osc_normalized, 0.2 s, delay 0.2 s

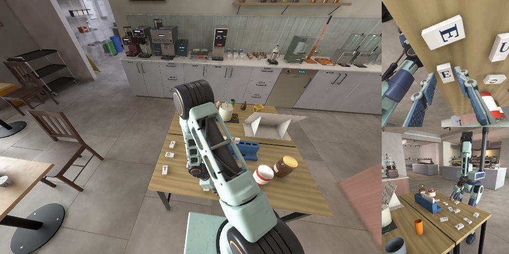R 288 14 41, -1 -53 -85, 100 0 -1, 45. Base. Camera 1 146 822, 70 9 -71, 13 -99 0

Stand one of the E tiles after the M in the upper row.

[0.000, -0.002, -0.013, 0.000, 0.000, 0.000, 0.44, 0.000, 0.000, 0.000]
